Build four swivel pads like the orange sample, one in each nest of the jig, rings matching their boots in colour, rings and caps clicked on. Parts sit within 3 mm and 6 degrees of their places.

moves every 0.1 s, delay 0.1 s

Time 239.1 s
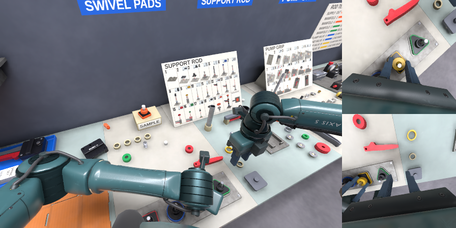C540 R553610322500600500592500539035e619547286 L520626300519593530584500447032e435575291

hold
L500501500
L500503500500500500512
hold
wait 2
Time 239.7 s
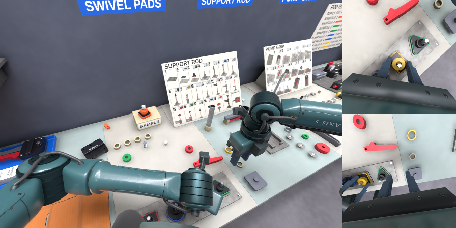C540 R553610322500600500592500539035e619547286 L520627300519593530584500446044e435575291

L500499500
L500491500
L498482500500499500500
L489474499500496500500
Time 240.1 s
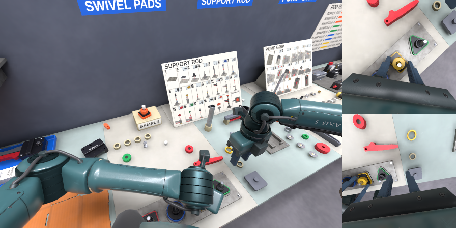C540 R553610322500600500592500539035e619547286 L520624300519593530585500447044e435575292

L477470500500493500500e483491502
L462480500500491500500e470495497
L451493500500488500508e459499491
L446500500500487500500e454501486
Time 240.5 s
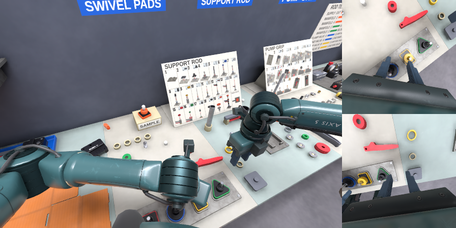C540 R553610322500600500592500539035e619547286 L507614300515593532590500457044e427571292

L445502500500487500500e453501482
L445503501500486500500
L446503500499486500500
L446502499499487501500
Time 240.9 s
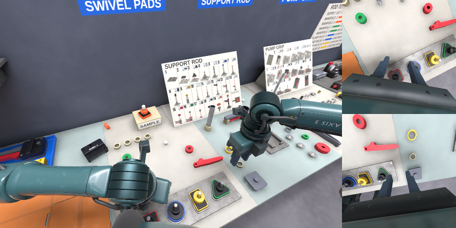C540 R553610322500600500592500539035e619547286 L483615301509593535597499477052e406571285

L446502499500487501500
L446502500500487500500
L445503500500487500500
L445503499500486500500
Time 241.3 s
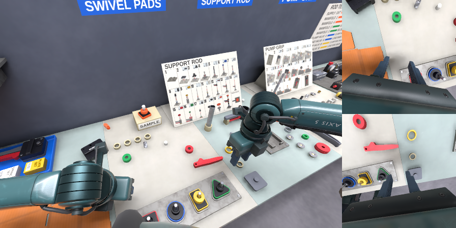C540 R553610322500600500592500539035e619547286 L456616301501593536600499499052e382566266

L445502498500486500500
L446502497499487501500
L446502495499487501500
L446502493500487500500
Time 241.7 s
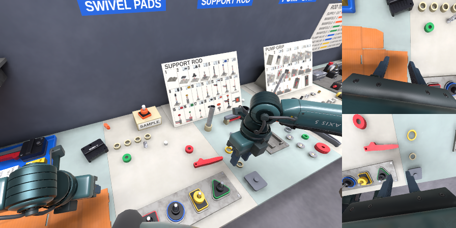C540 R553610322500600500592500539035e619547286 L431617300493594534598500520052e369559246

L446502491500487500500
L446502490500486500500
L447502490500486500500
L447502490500487500500
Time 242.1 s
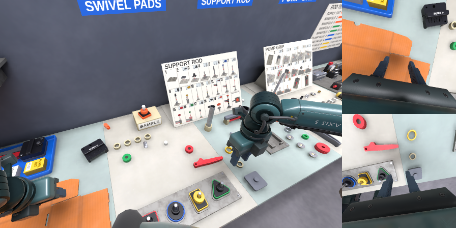C540 R553610322500600500592500539035e619547286 L408618296487594532592499540052e363551226

L446502489500487500500
L446502489500487501500
L447502490500487501500
L447502489500486500500
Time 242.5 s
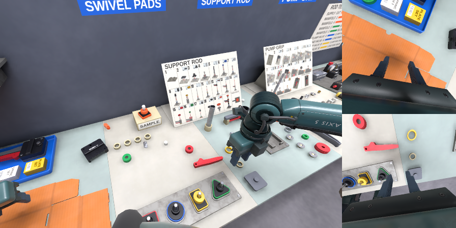C540 R553610322500600500592500539035e619547286 L384619292480594529582500557052e363543212

L447502489500486500500
L447502489500487500500
L447502489500487500500
L447502489500486500500
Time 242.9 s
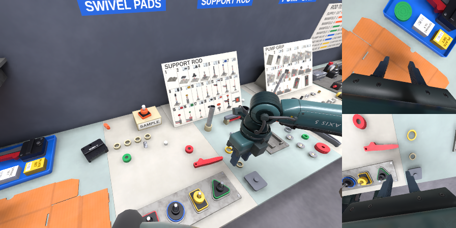C540 R553610322500600500592500539035e619547286 L360620287475594524568499573052e364539205

L448502489499487500500
L448502489499487500500
L447502489500487500500
L447501489500487501500
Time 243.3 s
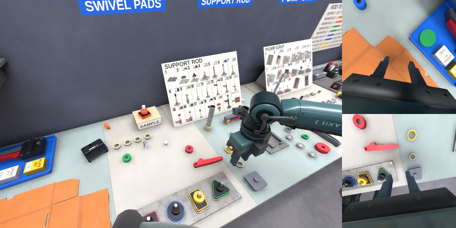C540 R553610322500600500592500539035e619547286 L339620283472594518554500584052e364539205

L448501489500486501500
L449502489500486500500
L448503488500487500500
L448503489500487500500
